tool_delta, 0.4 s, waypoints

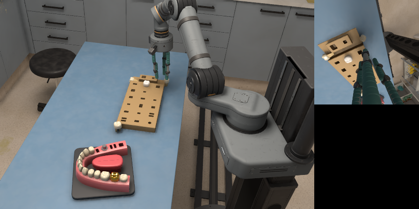R 74 915 1311, 8 99 -10, 97 -6 22, 41. Base. Camera 1869, 3 64 77, 100 -5 0

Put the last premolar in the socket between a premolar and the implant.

R539535525502499523500
